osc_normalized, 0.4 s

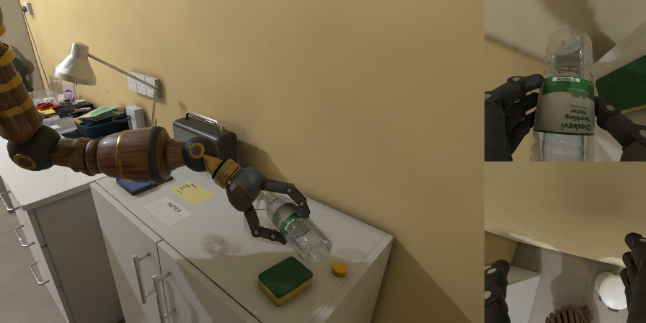R 463 -378 393, 52 -19 -83, -46 -89 -8, 126, tips 0 -75 145, 23 74 147, 0 74 147, -23 74 147. L 585 238 123, 79 -40 -46, -57 -23 -78, 54, tips 0 37 145, 23 -32 147, 0 -35 147, -23 -31 147. Camera 484 -252 503, 1 89 -45, 100 -1 0

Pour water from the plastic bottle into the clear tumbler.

[-0.002, -0.004, 0.002, 0.000, 0.000, -0.001, -1.00, 0.000, 0.000, 0.000, 0.000, 0.000, 0.000, 0.000, 0.000, 0.000, 0.000, 0.000, 0.000, -0.006, 0.003, 0.016, -0.032, -0.020, 0.001, 0.38, 0.000, 0.000, 0.000, 0.000, 0.000, 0.000, 0.000, 0.000, 0.000, 0.000, 0.000, 0.000]
